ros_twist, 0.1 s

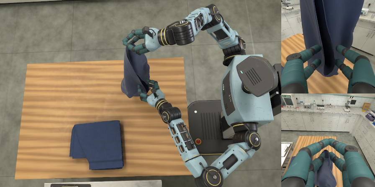R 577 -109 1490, 90 -8 -43, -5 -100 8, 0, tips 19 -3 130, 19 6 133, -19 6 133, -19 -7 133. L 528 -45 1172, 52 -76 -38, -83 -57 0, 31, tips 19 24 131, 19 -23 131, -19 -24 131, -19 23 131. Base. Camera 499 382 2420, 4 -30 -95, -100 2 -5

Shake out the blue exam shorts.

right_twist: {linear: {x: 0.000, y: 0.000, z: 0.000}, angular: {x: 0.00, y: 0.00, z: 0.00}}
right_gripper: {position: 0.000}
right_thumb: {thumb_x: 0.000, thumb_y: 0.000, thumb_z: 0.000}
right_index: {index_x: 0.000, index_y: 0.000, index_z: 0.000}
right_middle: {middle_x: 0.000, middle_y: 0.000, middle_z: 0.000}
right_ring: {ring_x: 0.000, ring_y: 0.000, ring_z: 0.000}
left_twist: {linear: {x: 0.000, y: 0.000, z: 0.000}, angular: {x: 0.00, y: 0.00, z: 0.00}}
left_gripper: {position: 0.021}
left_thumb: {thumb_x: 0.000, thumb_y: -0.012, thumb_z: 0.000}
left_index: {index_x: 0.000, index_y: 0.016, index_z: 0.000}
left_middle: {middle_x: 0.000, middle_y: 0.013, middle_z: 0.000}
left_ring: {ring_x: 0.000, ring_y: -0.014, ring_z: 0.000}
cmd_vel: {linear: {x: 0.000, y: 0.000}, angular: {z: 0.00}}
